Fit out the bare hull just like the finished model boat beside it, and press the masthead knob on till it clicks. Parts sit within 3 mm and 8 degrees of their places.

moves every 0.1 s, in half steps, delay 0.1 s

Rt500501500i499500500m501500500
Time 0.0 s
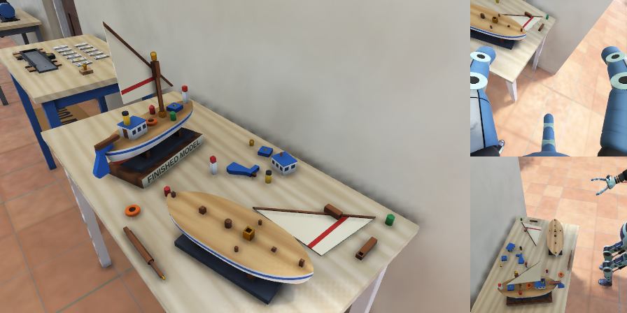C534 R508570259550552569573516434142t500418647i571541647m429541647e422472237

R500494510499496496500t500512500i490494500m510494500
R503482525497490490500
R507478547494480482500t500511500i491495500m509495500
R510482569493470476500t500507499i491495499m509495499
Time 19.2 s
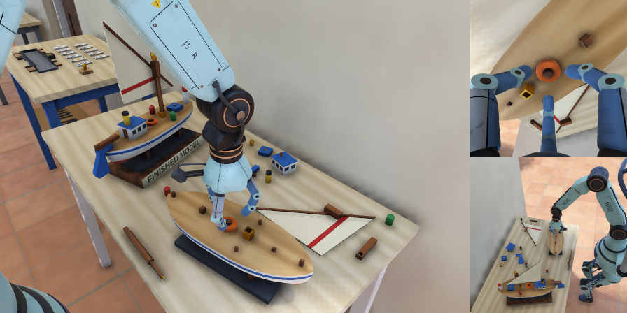C534 R497616372503600504532495595054t500466646i531518646m470517646e450485338

R525454546521472458500
R532470558520468459500
R534480564517464458500
R531490571513460459500
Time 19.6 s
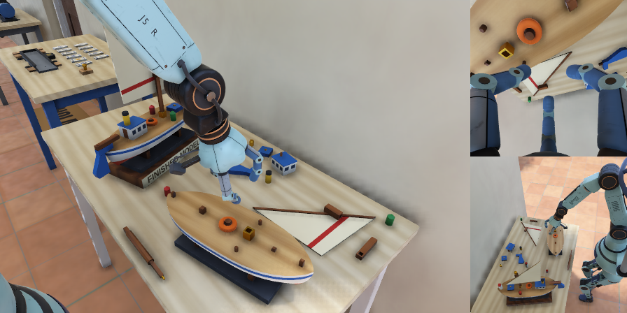C534 R502605382529593523507474596054t500465646i530518646m470517646e440479333

R530496577508458460500
R531504584502456462500
R528510588496454466500
R525516590487452472500
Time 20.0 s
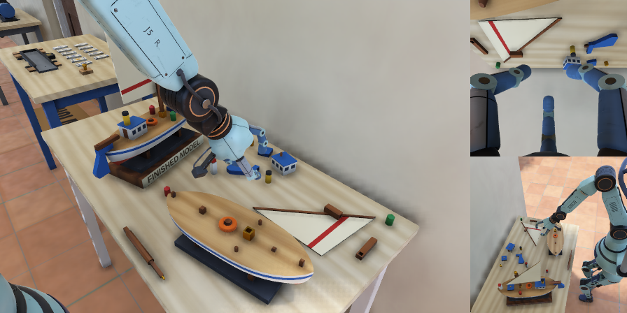C534 R510603399544580540469472591054t500465646i530518646m470517646e444483338

R522520593481452477500
R518524593474452484500
R511528588470452492500
R507532581467454499500
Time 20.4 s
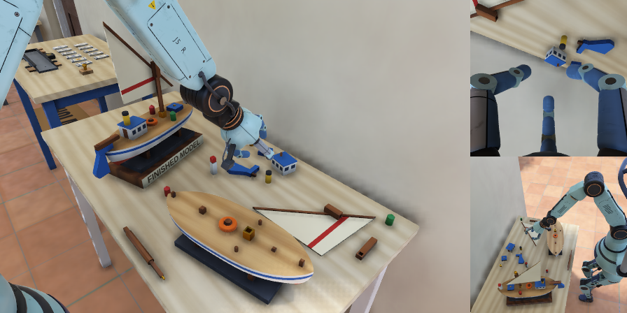C534 R515607418542579545435492575054t500465646i530518646m470517646e450491349

R500534579465456503500
R495538575464458508500
R493544569462460512500
R493550562462462515500
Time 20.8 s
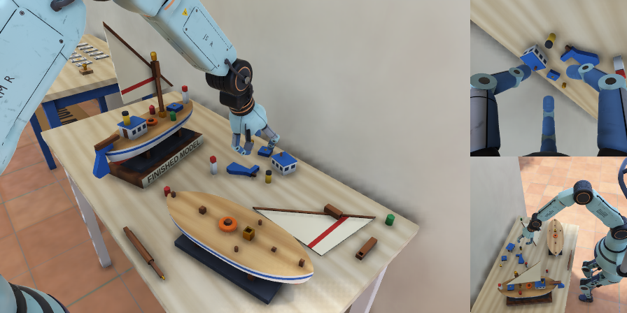C534 R515615435526590534413507550054t500465646i530518646m470517646e456503361

R491556556461464518500
R490564544464468518500
R490566534470474517500
R494562519479482512500
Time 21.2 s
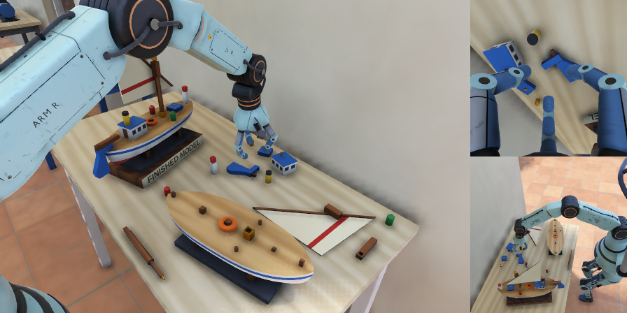C534 R512628446508599511403505523054t500465646i530518646m470517646e462526376

R496554508487490509500
R500530503
R501510502500498500500
hold
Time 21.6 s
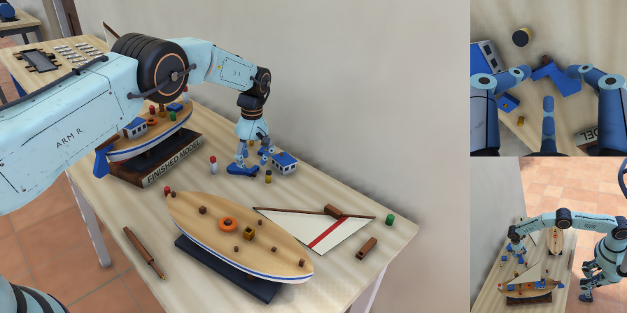C534 R511639448500600500401500513054t500465646i530518646m470517646e464544382

R500498500500500500500
hold
R500500500
R500504500t500505500i497498500m504498500
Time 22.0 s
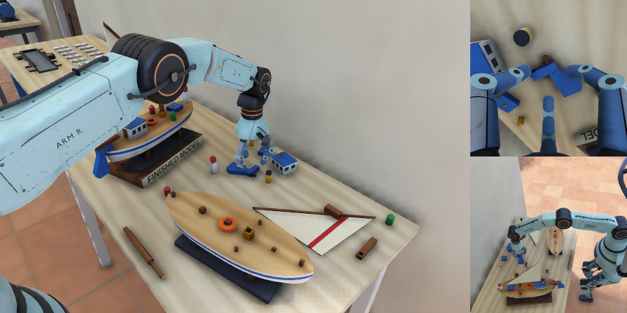C534 R511639449500600500401500513054t500465646i530518646m470517646e464544382

R502516499
R504532499m504498500
R504540499500498500500t500503500i497498500m503498500
R503536498m503498499
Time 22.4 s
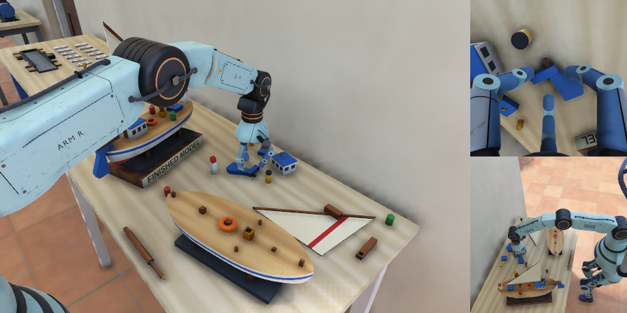C534 R511642448500600500401500513047t500469646i528516646m473516646e465547383

R502524499t500508498i491494497m510494497
R500512500t500503499i497498499m503498499
R500504500t500507498i491495497m509495497
Rt500496501i503502502m495503502
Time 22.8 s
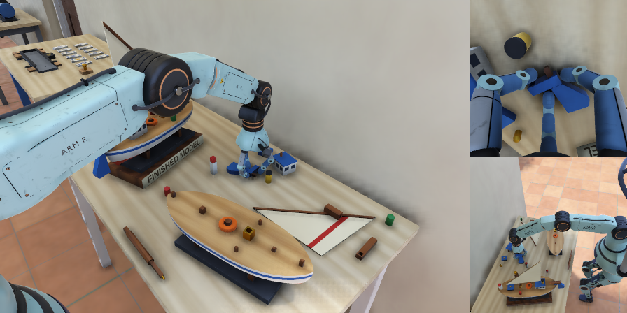C534 R512648448500600500401500512033t500475645i522512645m480512645e465550383

Rm495503502
hold
Rt500506502i496497501m504498501
Rt500505502i496497501m504498501
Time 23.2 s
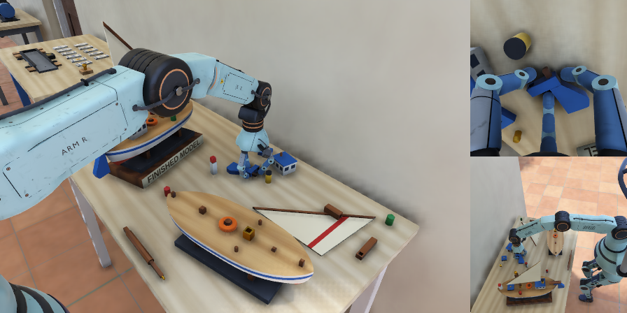C534 R512648448500600500401500512040t500472646i524514646m476514646e465550383

Rt500506501i495497500
Rt500508499i495498500m505497501
Rt500510499m505497500
Rt500507499m506496499
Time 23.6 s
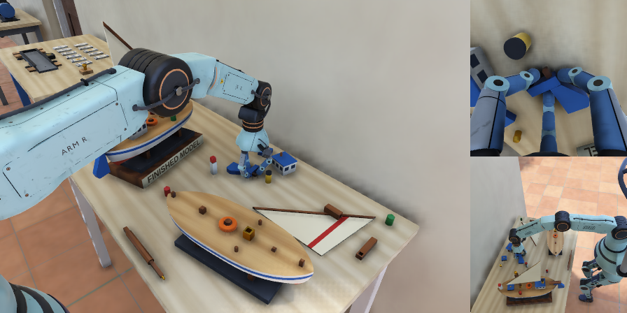C534 R512648448500600500401500512028t500479648i519511647m480512647e465550383

Rt500502499i497498499m507496498
Ri496497499m508496498
Ri495497498
Ri493497497m509496497
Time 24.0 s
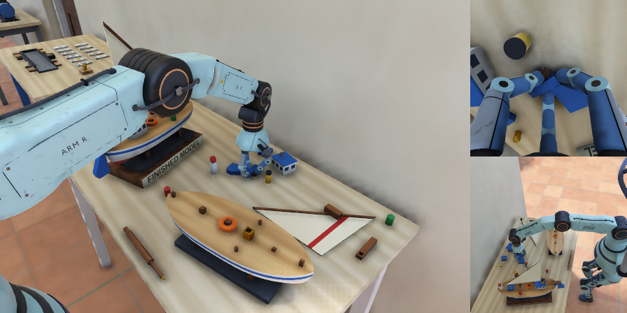C534 R512648448500600500401500512021t500484647i518510647m484509648e465550383

Rt500503499i492498497m510496495
Rt500504499i491499496
Rt500505499i490500496m510497495
R500498500
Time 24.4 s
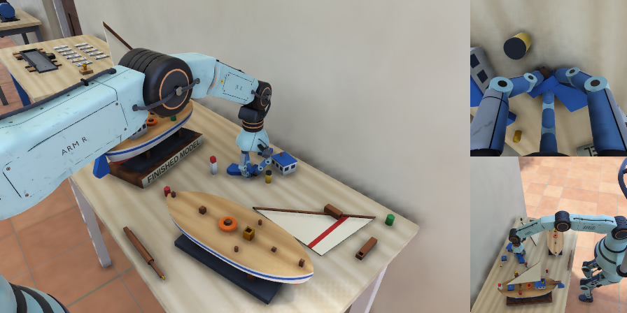C534 R512648448500600500401500512019t500484647i518509647m485508647e465550383

R499478498
R497456492496502498500
R490436475489504495500
R479428456484508494500
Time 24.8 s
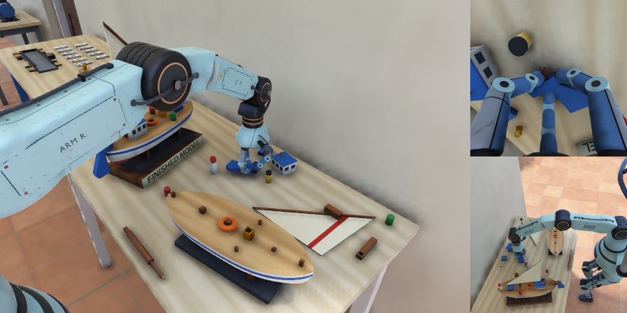C534 R512643447501600499401501513019t500485647i517510647m485509647e465546383

R469424439477510492500
R460428428470510489500
R454434422467510484500
R449438421463508480500
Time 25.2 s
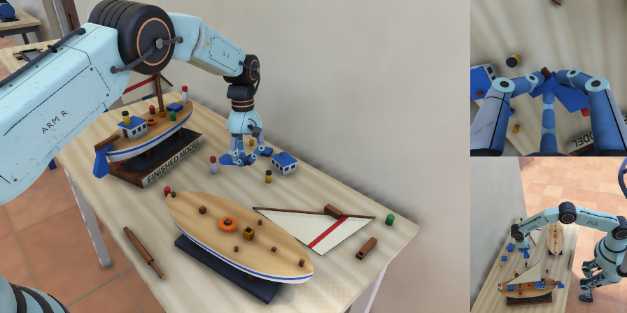C534 R506628435506598483402509518019t500485647i517510647m484509648e459528379

R445444424463506475500
R442448426463504470500
R435450426462500464500
R427452429462494461500
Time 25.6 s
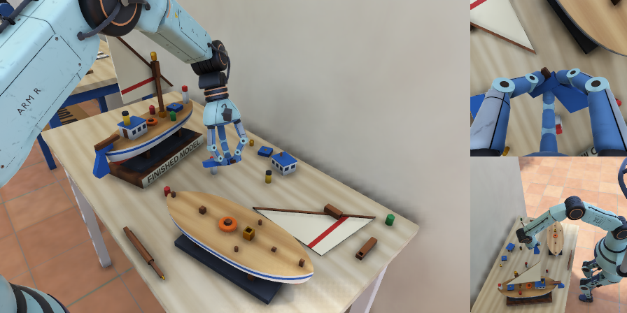C534 R495615418522589459407531518019t500485647i517510647m484509648e449514377

R422458435465486458500
R422464443467480457500
R418472451471472457500
R416478459475466459500
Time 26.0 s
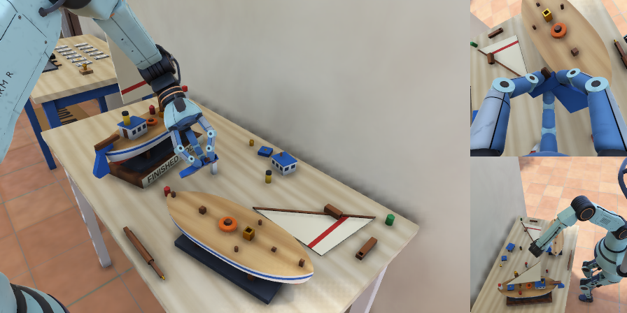C534 R479606404550565443420560498019t500485647i517510647m484509648e434505377

R417486471478462462500
R420496481481460467500
R421506493485456469500
R421512500490452468500
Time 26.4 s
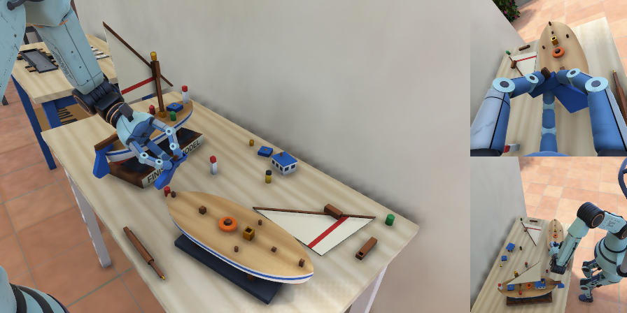C534 R463602397580538454445577468019t500485647i517510647m484509648e418504379

R424524510493452470500
R428536520496452474500
R431556530500452476500
R438572534504456478500
